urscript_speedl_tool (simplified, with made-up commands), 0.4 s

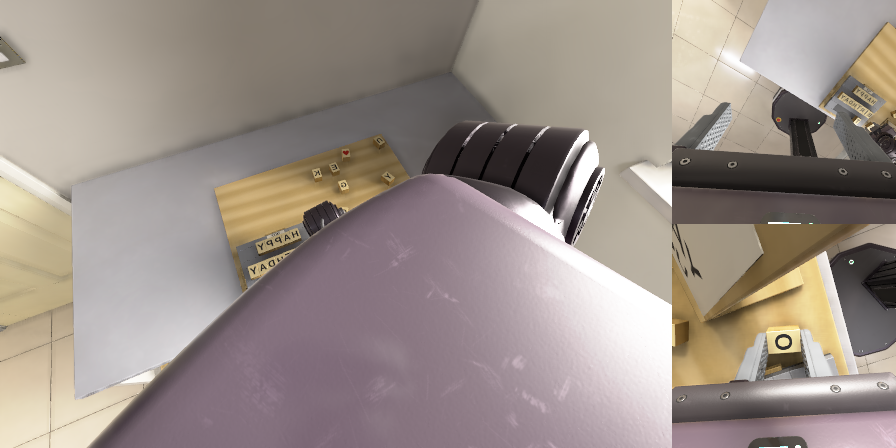R 18 723 270, 21 98 2, 14 0 -99, 34. L -500 218 103, 0 100 0, 64 0 77, 110. Base. Head -50 64. Camera 759, 0 90 44, 100 0 0

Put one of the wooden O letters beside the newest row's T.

right: speedl(in_tool([0.007, 0.001, -0.032, 0.00, 0.00, 0.00]), a=5)
right: rq_move(209)
left: speedl(in_tool([0.000, 0.000, 0.000, 0.00, 0.00, 0.00]), a=5)
left: rq_move(0)
set_base([0.000, 0.000, 0.000])
set_head([0.00, 0.00])
